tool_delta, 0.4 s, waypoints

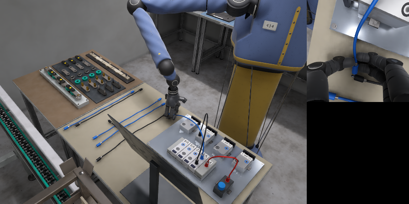R 139 1082 1136, 6 99 -8, -50 -4 -86, 2, tips 0 -18 159, 15 5 159, -15 10 161. Base. Camera 1087, 1 65 76, 100 -2 0

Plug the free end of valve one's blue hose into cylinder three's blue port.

R500500500500501501498t500509495i500495496m500491496 B500500500
